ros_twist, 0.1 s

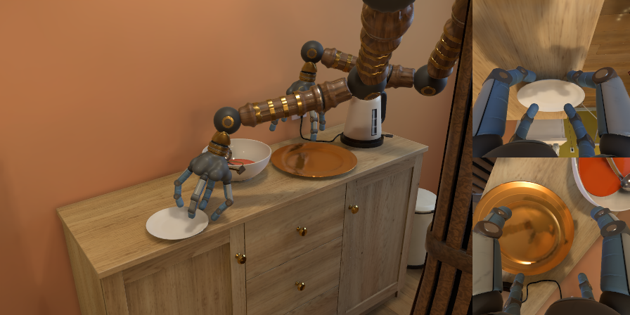R 650 -175 941, 8 14 -99, 94 -34 3, 195, tips 0 -110 179, 109 0 179, 0 109 179, -109 0 179. L 574 378 842, 8 40 -91, -82 -49 -29, 90, tips 0 55 179, 54 0 179, 0 -55 179, -55 0 179. Camera -401 1090 1526, 68 -61 -40, -68 -73 -3

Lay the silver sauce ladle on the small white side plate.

right_twist: {linear: {x: 0.000, y: 0.000, z: 0.000}, angular: {x: 0.00, y: 0.00, z: 0.00}}
right_gripper: {position: 0.195}
right_thumb: {thumb_x: 0.000, thumb_y: 0.000, thumb_z: 0.000}
right_index: {index_x: 0.000, index_y: 0.000, index_z: 0.000}
right_middle: {middle_x: 0.000, middle_y: 0.000, middle_z: 0.000}
right_ring: {ring_x: 0.000, ring_y: 0.000, ring_z: 0.000}
left_twist: {linear: {x: 0.000, y: 0.005, z: -0.013}, angular: {x: 0.00, y: 0.00, z: 0.00}}
left_gripper: {position: 0.090}
left_thumb: {thumb_x: 0.000, thumb_y: 0.000, thumb_z: 0.000}
left_index: {index_x: 0.000, index_y: 0.000, index_z: 0.000}
left_middle: {middle_x: 0.000, middle_y: 0.000, middle_z: 0.000}
left_ring: {ring_x: 0.000, ring_y: 0.000, ring_z: 0.000}
